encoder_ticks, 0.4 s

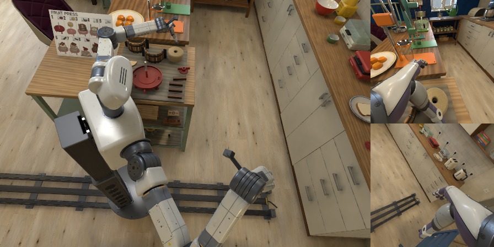R joints -45 86 94 114 94 -101 20, 374 -459 1286, 0 0 -100, 100 0 0, 96, tips 15 -12 123, 21 106 124, 4 106 125, -13 107 122, -28 104 102. L joints 75 73 -76 75 51 -52 96, 652 616 1064, 52 -17 -84, -34 -94 -2, 96, tips 15 36 108, 21 -129 108, 4 -129 109, -13 -130 105, -30 -124 84. Torso joints 752. Base. Camera 20 -504 2023, 31 42 -86, 87 -48 8
1535,3027,3114,3345,3121,902,2281,96,15,-12,123,21,106,124,4,106,125,-13,107,122,-28,104,102,2898,2881,1187,2906,2629,1461,3140,96,15,36,108,21,-129,108,4,-129,109,-13,-130,105,-30,-124,84,752,0,0,2048

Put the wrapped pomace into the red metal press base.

1535,3028,3114,3345,3121,901,2281,96,15,-12,123,21,106,124,4,106,125,-13,107,122,-28,104,102,2796,2852,1179,2726,3090,1719,2537,96,14,36,107,21,-129,108,4,-129,109,-13,-130,105,-31,-125,84,751,0,0,2048
